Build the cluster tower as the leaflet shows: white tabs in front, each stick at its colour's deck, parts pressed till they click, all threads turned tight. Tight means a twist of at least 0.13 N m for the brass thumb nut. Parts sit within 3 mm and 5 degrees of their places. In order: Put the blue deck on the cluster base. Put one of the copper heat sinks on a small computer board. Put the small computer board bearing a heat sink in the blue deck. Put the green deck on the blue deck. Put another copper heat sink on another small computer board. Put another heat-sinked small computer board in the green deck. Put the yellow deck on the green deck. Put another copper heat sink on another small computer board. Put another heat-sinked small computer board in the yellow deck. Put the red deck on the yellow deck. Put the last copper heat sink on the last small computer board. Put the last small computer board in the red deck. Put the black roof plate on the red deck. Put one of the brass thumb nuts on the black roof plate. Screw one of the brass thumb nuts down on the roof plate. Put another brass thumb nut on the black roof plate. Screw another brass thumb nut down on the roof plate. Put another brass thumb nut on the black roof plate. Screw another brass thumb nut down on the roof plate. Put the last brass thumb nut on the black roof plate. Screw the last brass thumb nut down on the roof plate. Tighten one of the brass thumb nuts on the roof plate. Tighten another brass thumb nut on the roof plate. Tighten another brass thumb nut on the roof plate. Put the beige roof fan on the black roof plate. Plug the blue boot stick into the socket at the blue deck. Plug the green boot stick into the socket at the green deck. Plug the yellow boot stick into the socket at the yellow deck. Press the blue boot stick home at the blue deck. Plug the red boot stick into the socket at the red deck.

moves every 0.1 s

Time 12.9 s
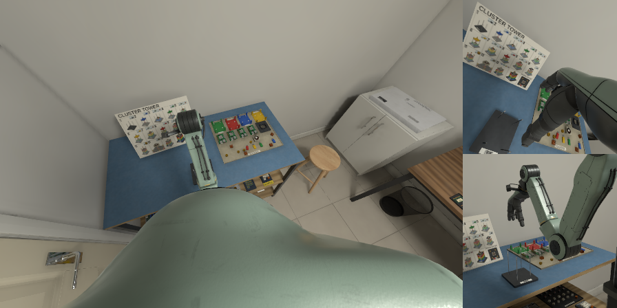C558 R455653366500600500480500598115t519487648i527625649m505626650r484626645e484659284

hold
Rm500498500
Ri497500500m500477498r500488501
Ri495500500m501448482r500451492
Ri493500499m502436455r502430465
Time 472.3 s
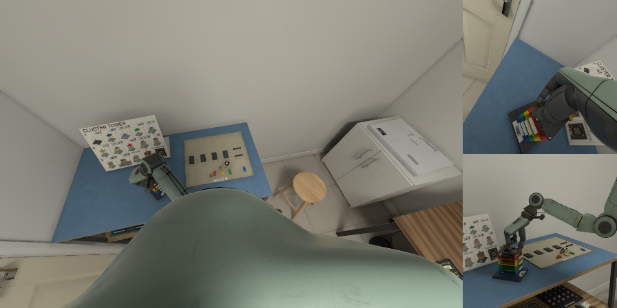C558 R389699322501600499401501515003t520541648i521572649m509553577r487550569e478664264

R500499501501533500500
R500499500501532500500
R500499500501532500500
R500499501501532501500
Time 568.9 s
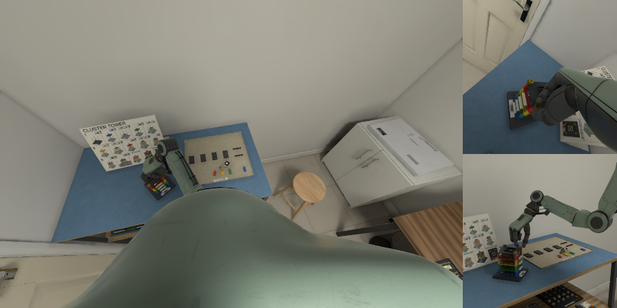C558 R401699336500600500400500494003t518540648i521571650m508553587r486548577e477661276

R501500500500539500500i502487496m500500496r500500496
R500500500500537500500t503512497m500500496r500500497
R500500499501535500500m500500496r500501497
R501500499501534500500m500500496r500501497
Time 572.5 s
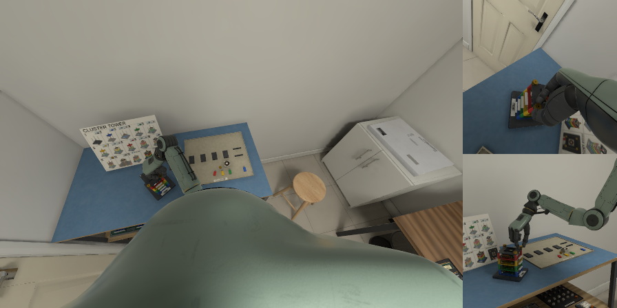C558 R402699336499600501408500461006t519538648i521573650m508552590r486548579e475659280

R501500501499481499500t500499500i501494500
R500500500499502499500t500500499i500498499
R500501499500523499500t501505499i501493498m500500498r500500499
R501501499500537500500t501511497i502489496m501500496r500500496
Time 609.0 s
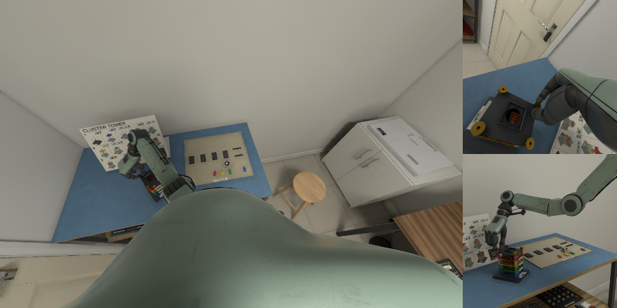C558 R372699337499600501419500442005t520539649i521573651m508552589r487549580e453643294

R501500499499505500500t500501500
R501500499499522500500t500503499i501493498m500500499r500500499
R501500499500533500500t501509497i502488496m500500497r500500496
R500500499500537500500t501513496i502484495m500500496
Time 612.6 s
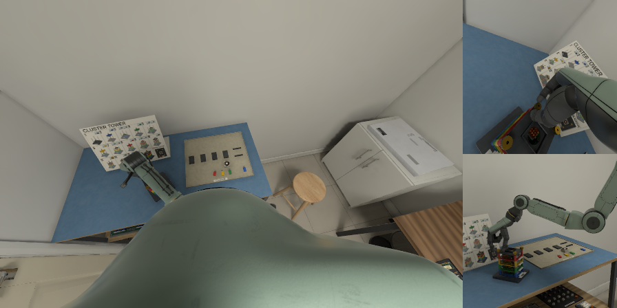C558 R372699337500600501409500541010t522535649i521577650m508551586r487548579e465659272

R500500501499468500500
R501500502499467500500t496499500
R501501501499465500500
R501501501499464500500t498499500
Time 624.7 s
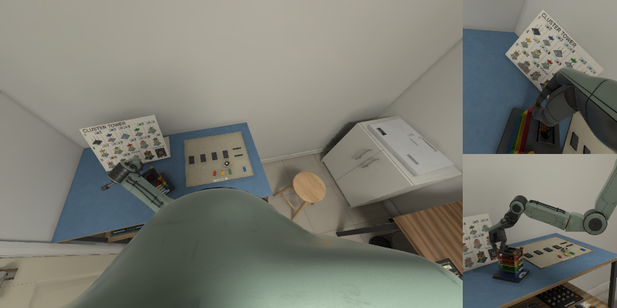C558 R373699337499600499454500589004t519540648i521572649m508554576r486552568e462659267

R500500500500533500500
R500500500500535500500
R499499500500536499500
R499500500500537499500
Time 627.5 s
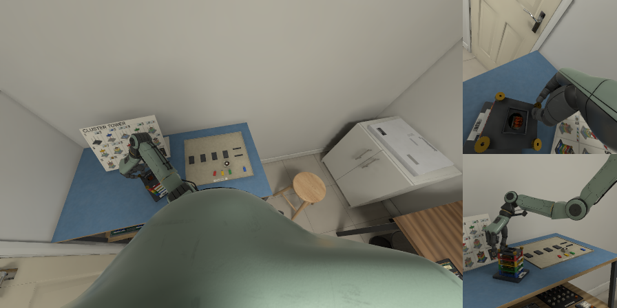C558 R372699337500600501411500454003t520540647i521573649m508552586r487549577e455645292

Ri501489497
R501499500500504501500m500500496r500500497
R501499500500522500500t500510497i502490497m500500496r500501497
R501499500500534500500r500501497
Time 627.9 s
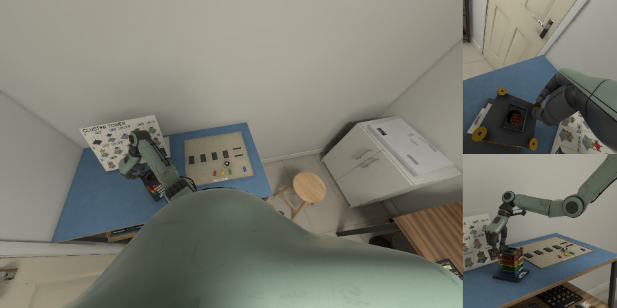C558 R373699337500600500411500455003t520541647i521572649m508553580r487549572e455646292

R501500500500537501500i502489497m500500497r500501497
R500500500500536501500
R500499501500535500500m500501498r500501498
R500499500500527500500
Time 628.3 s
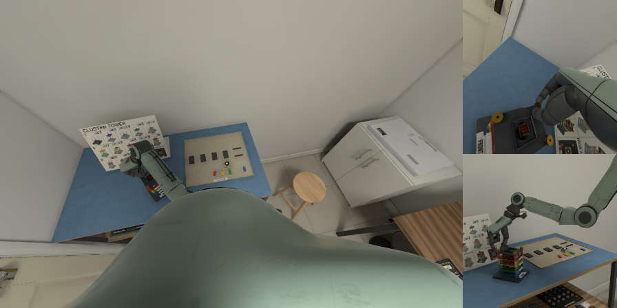C558 R373699337500600499400500508003t519541647i522572649m508553577r487550569e463655280

hold
hold
R500500501501500500500
Rt503510497m500501499r500501499
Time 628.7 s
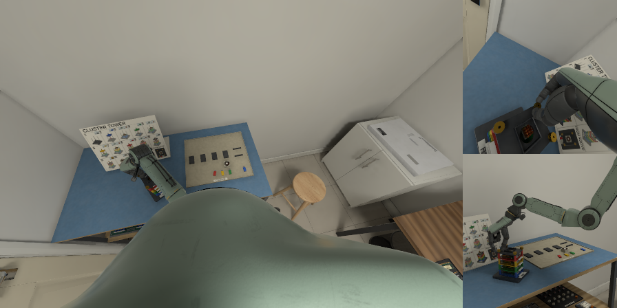C558 R372699337500600500402500519003t519540647i522572649m508553576r487551568e464656277

R501499500
hold
R500500500499507500500
R500500500499520500500
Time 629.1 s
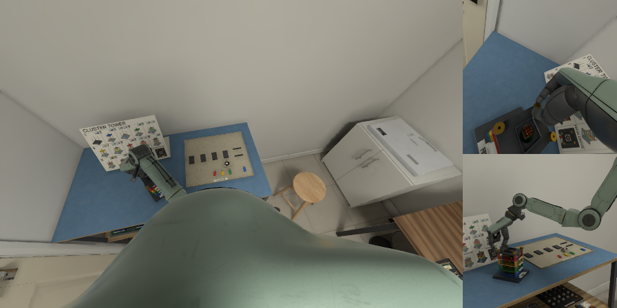C558 R373699337500600500403500523004t521540648i522572649m508554575r486552567e465657276

R501499500500529500500
R501499499501532500500
R500500499501532500500
R500500500500531500500
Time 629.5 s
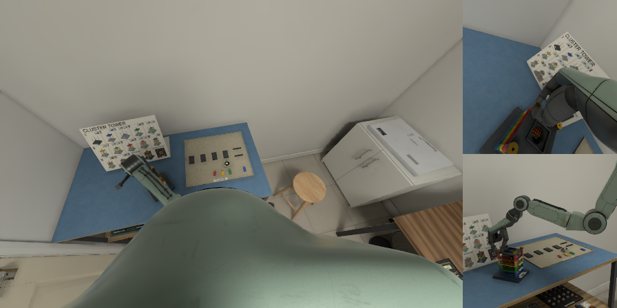C558 R373699337499600500424500564004t521540648i522572649m508554575r487552567e466659270

R500499500500531500500
R500500500500532499500
R500500500500532499500
R500499500500532499500
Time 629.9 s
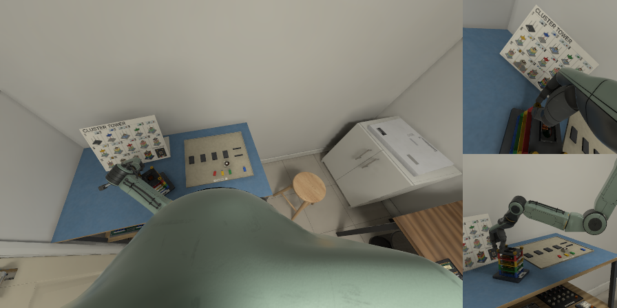C558 R373699337499600499462500593004t521540648i522572649m508554575r486552567e461658267

R500499500500534499500
R500500500500536499500
R500500500500537499500
R499500500500538499500
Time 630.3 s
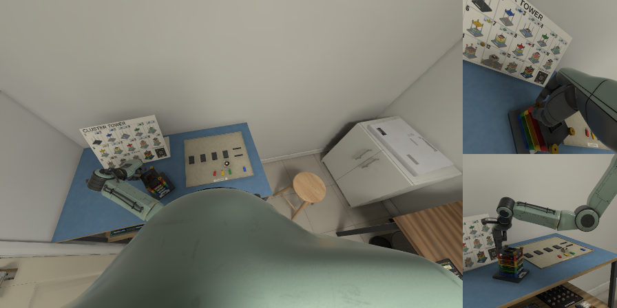C558 R373699337499600500515500599004t521540648i522571649m508554575r486552567e449653269

R499500500499539499500
R500499501499534499500
R500499501500519499500
hold
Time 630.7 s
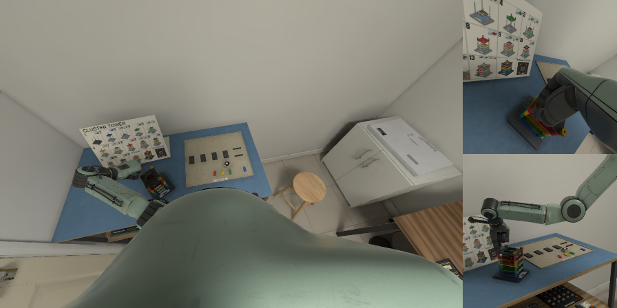C558 R373699337500600501558500582004t520540648i522571649m508554575r486552567e437643273

R501499500499500500500
hold
Rt502509498i501493498
Rt501506499i500495499
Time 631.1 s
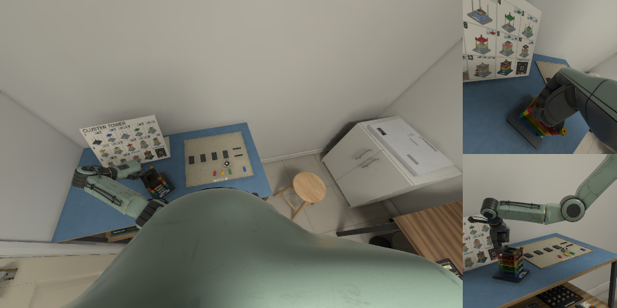C558 R373699337500600500558500582004t520540648i522571649m508554575r487552567e436642273

Rt500502500i500499500
Rt500500499i500500499
Rt500499500i500500499
Ri500501500
Rt500499500
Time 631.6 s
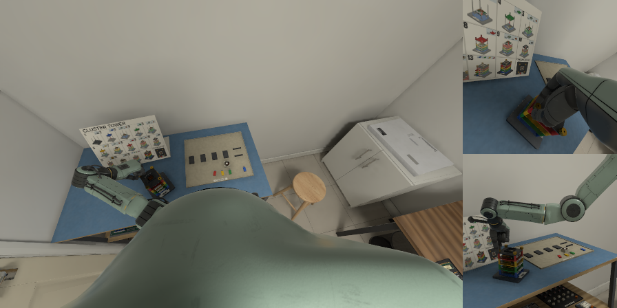C558 R373699337500600500558500582007t520537648i522573649m508554575r486552567e436642273

R500500500500495500500i500501500
R500500500500480500500
R501500500500467500500i500501500m500500502r500499502
R502500500500462500500i499502500r500498505
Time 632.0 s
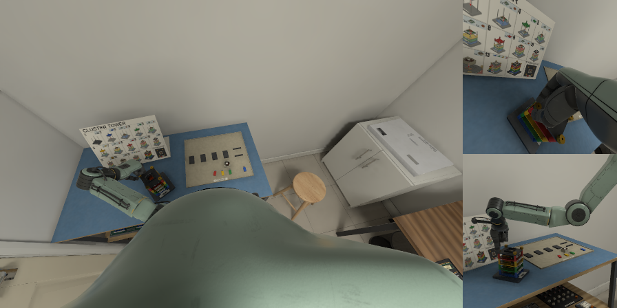C558 R373699337500600499533500594008t520537648i522574649m508554576r487552568e444649270

R501500500501462501500t500499501i499503501m500498508r500497507
R500500500501462501500m500499506r500499506
R500500500500463501500m500501505r500499505
R500500500500466501500t500499500m500501504r500500504
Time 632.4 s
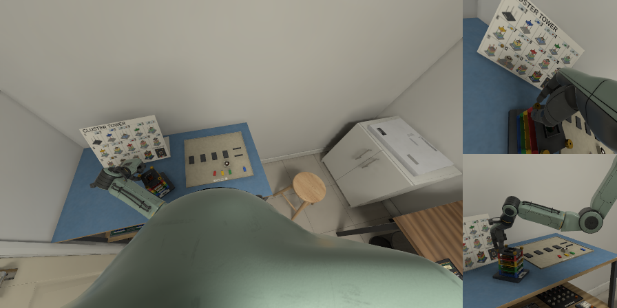C558 R372699337500600500477500597010t520536649i521577650m508553583r487549576e457657267

R500500500500467501500m500500503r500499503
R500500500500467501500m500500503r500500502
R500500500500468501500m500500503
R500500500500469501500r500500501
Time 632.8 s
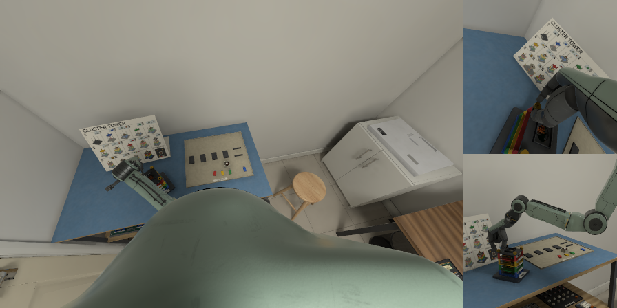C558 R372699337500600500433500575011t520535649i521577650m508553587r487549579e464659269

R500500500500469501500
R500501500499468501500m500499502
R500500500499468500500
R501500501500468500500
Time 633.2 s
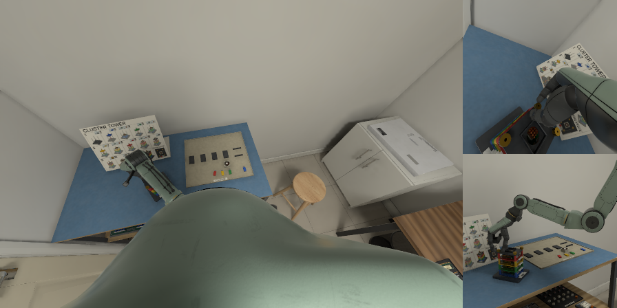C558 R372699337500600500406500535010t523536649i521577650m508552589r487548579e465658274

R501501502500467500500t496499500i500501500
R502501502499465500500t496497501
R502501501499464500500t497497501i500498500
R501501502499464500500t498497501i500495500
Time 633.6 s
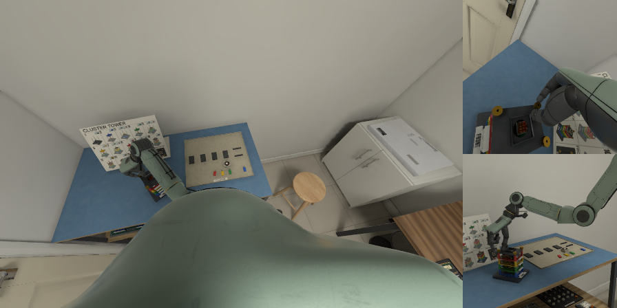C558 R373699337500600501401500484010t519536649i521577650m508552590r487548579e460652284

R500500500499463500500t500499500i500494500
R499500499499465500500t500501500i500498500
R500500500499480500500t501506498i501495498m500500499
R501500500499498500500t501510498i502491497m500500496r500500497
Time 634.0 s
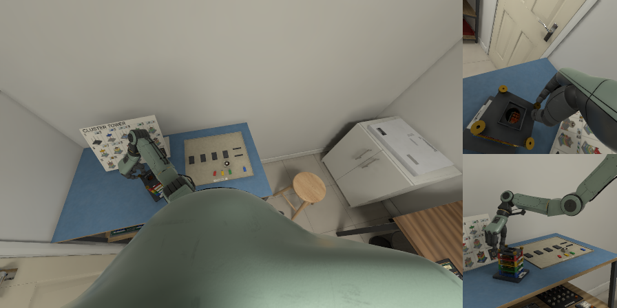C558 R373699337499600501418500442007t520537649i521574650m508552590r487548579e453642295

R501500499499517500500t501514496i502487495r500500496
R501500499499531500500m500500496
R501500499499536500500i502488496m500500496r500500497
R501499500500536500500m500500496r500500497
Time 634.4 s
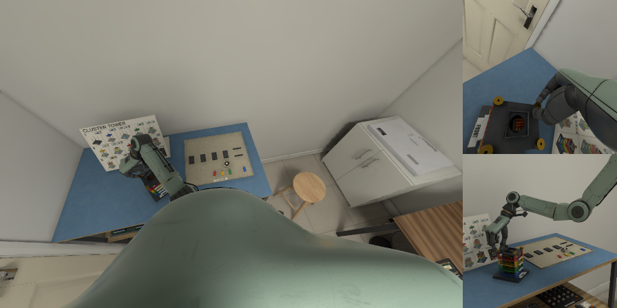C558 R372699337500600500403499477002t518541647i521572649m508553584r487548575e459650287

R500499500500536500500t503510497m500500496r500500497
R500499499500535500500m500500496r500501497
R500499499500534500500m500500496r500501497
R500499499501533500500
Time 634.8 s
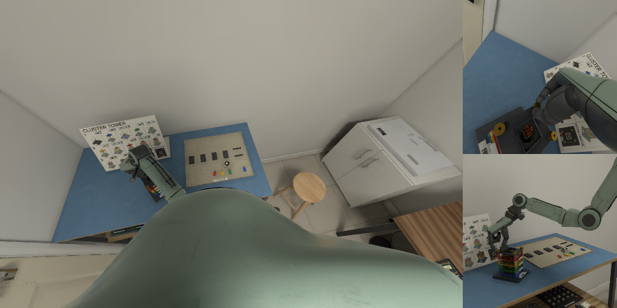C558 R373699337500600499404500529002t519541648i522572649m508553579r487549571e465657276

R500499499501532500500m500501497r500501497
R500499499500532500500
R500499499500532500500
R500499500501532500500t503511497r500502499
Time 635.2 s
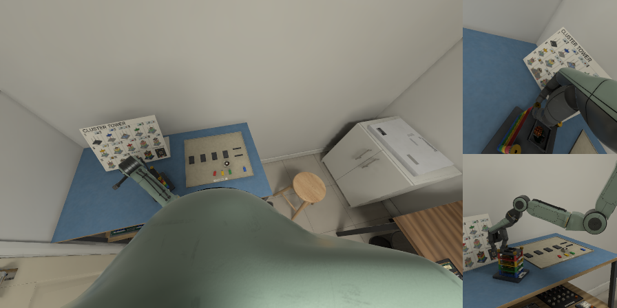C558 R373699337500600499429500570003t519541648i522572649m508554576r487550568e465659269

R499499500501532500500
R499499499500533500500
R499499500500533500500
R499499500500534499500
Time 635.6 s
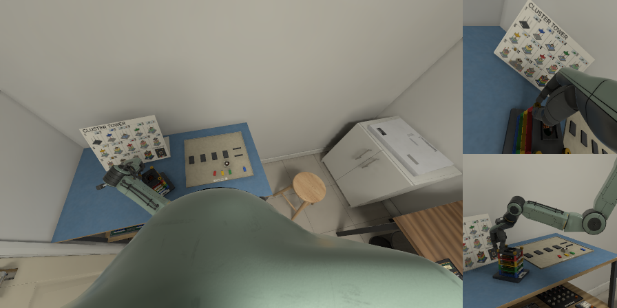C558 R373699337499600499470500595003t519541648i522572649m508554576r487552568e459658267

R499499500500536499500
R499499500500537499500
R499499500500538499500
R499499501500539499500
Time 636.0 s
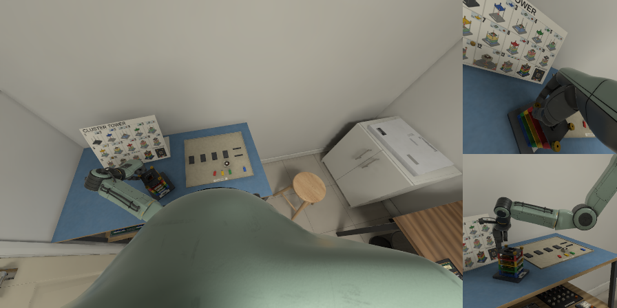C558 R373699337499600499525501597003t519540648i522572649m508554576r487552568e447651270

R499499501500537499500
R499499501500524499500t504512497i501489497
R500499501500509499500
hold
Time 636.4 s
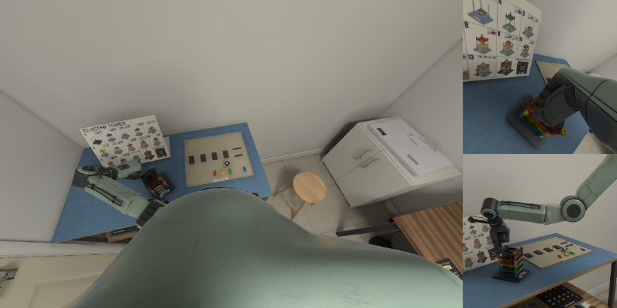C558 R373699337500600500558500582003t519540648i522571650m508554576r487552568e437643273

hold
Rt504510497i501492497
Rt501504499i500497499
Rt499500500i500501500
